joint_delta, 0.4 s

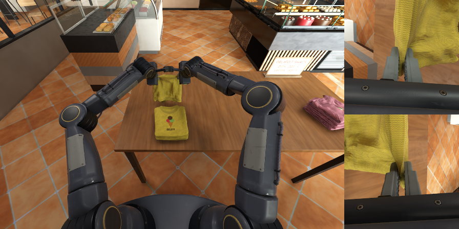R joints -3 54 27 58 -56 36 -58, 756 -41 1044, 69 24 -68, 69 4 72, 7. L joints 17 70 79 64 -106 62 -46, 749 88 1044, 71 -16 -68, -70 -4 -72, 8. Torso joints 501. Base. Head 0 49. Camera 53 0 1512, 66 0 -75, 0 -100 0

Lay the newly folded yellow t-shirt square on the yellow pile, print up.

R500488478542485470539498 L520500490541487491532497 B500500500 E501500
